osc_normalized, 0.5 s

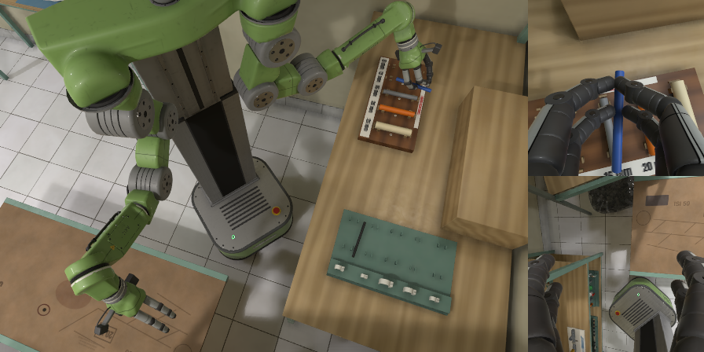R 420 -421 137, 30 -2 -95, -72 -66 -21, 126, tips 18 -74 147, 18 74 147, -18 74 147, -18 -74 147. L 247 665 137, 52 25 -82, 45 -89 1, 0, tips 18 4 146, 18 -9 146, -18 -8 146, -18 15 146. Base. Camera 654 -120 1094, -38 16 -91, 52 85 -7

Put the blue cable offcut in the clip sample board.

[-0.002, 0.002, 0.001, 0.000, 0.000, 0.000, -1.00, 0.000, 0.000, 0.000, 0.000, 0.000, 0.000, 0.000, 0.000, 0.000, 0.000, 0.000, 0.000, -0.400, 0.299, -0.240, 0.004, 0.000, 0.304, 1.00, 0.000, 0.000, 0.000, 0.000, -0.006, -0.002, 0.000, 0.000, 0.000, 0.000, 0.000, 0.000, 0.000, 0.000, 0.000]
